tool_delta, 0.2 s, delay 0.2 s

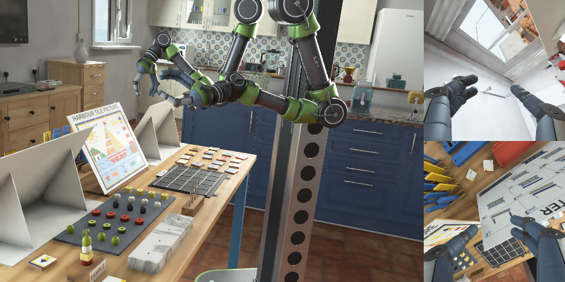R -272 280 1765, -4 100 0, 70 3 72, 54, tips 0 -36 146, 12 35 147, -12 35 147. L -128 159 1190, -95 -22 -23, 4 64 -76, 54, tips 0 36 146, 12 -35 146, -12 -35 146. Base. Camera 588, 2 26 97, 100 -9 0

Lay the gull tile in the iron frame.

R593436590496498551501t500500500i500501500m500501500 L499500499500500500501t500501500i500500500m500500500 B500500500
